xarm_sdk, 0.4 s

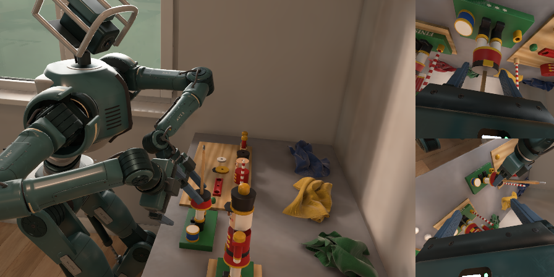R 356 -284 979, 26 63 -73, 10 73 67, 110. L 399 -87 876, 66 1 -75, 0 100 2, 68. Base. Camera 500 -1062 1501, -8 91 -41, 99 11 5
right.set_servo_cartesian([356.3, -283.6, 978.6, 137.2, 7.5, 165.5])
right.set_gripper_position(850)
left.set_servo_cartesian([399.1, -86.8, 875.6, 178.7, 41.0, 179.2])
left.set_gripper_position(528)
base.move(0.0, 0.0, 0.0)

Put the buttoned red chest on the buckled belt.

left.set_servo_cartesian([367.9, -79.4, 886.2, 178.7, 41.0, 179.2])
base.move(-0.1, 0.1, 0.0)
